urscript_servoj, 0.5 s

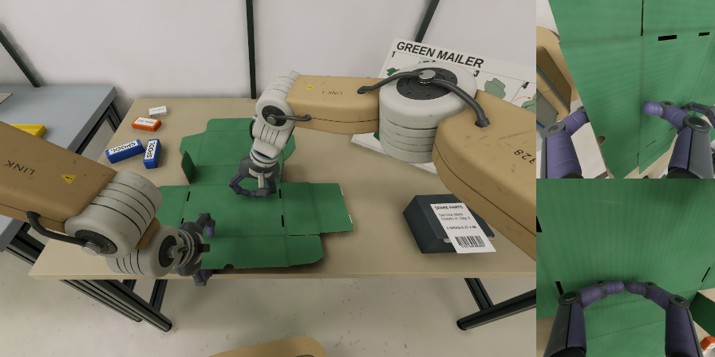R joints 89 -3 -109 51 -58 13 67, 498 -36 810, 9 25 -96, 14 96 26, 2, tips 0 -10 130, 0 9 130. L joints 103 3 -128 119 -45 -33 5, 365 64 815, 39 -23 -89, 89 -15 43, 44, tips 0 30 130, 0 -30 131. Torso joints 467. Base. Head -10 49. Camera 102 -13 1333, 64 -12 -76, -18 -98 0
servoj([1.5521, -0.0501, -1.9005, 0.8878, -1.0174, 0.2265, 1.1740]) # right
rq_move(251) # right
set_thumb([0.000, -0.010, 0.130]) # right
set_index([0.000, 0.009, 0.130]) # right
servoj([1.7986, 0.0571, -2.2332, 2.0705, -0.7937, -0.5787, 0.0941]) # left
rq_move(167) # left
set_thumb([0.000, 0.030, 0.130]) # left
set_index([0.000, -0.030, 0.131]) # left
set_torso([0.467])
set_base([0.000, 0.000, 0.0000])
set_head([-0.1787, 0.8551])

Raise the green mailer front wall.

servoj([1.5401, -0.0636, -1.9113, 0.8574, -1.0092, 0.2337, 1.1633]) # right
rq_move(243) # right
set_thumb([0.000, -0.012, 0.130]) # right
set_index([0.000, 0.010, 0.131]) # right
servoj([1.7986, 0.0586, -2.2330, 2.0689, -0.7919, -0.5764, 0.0908]) # left
rq_move(168) # left
set_index([0.000, -0.030, 0.130]) # left
